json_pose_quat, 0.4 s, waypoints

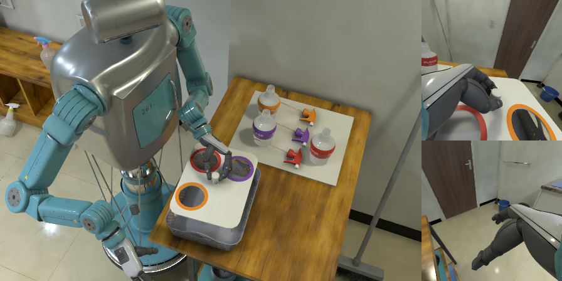R 415 -410 973, 47 40 -79, 64 -77 0, 96, tips 15 -12 123, 21 106 124, 4 106 125. L 395 -55 972, 33 -73 -59, -91 -41 -1, 17, tips 15 -26 124, 21 -60 125, 5 -57 125. Base. Camera 808 -778 2151, -33 55 -77, 86 52 0
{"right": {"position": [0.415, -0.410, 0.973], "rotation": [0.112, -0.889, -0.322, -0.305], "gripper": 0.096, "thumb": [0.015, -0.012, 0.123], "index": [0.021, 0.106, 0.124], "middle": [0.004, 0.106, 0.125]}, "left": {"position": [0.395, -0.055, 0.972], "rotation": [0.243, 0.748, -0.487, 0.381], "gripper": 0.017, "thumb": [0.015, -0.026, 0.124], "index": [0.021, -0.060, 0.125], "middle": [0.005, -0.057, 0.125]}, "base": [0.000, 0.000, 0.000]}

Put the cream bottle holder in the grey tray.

{"left": {"position": [0.397, -0.058, 0.934], "rotation": [0.245, 0.745, -0.489, 0.382], "gripper": 0.003, "thumb": [0.017, -0.046, 0.118], "index": [0.020, -0.047, 0.120], "middle": [0.005, -0.049, 0.121]}}
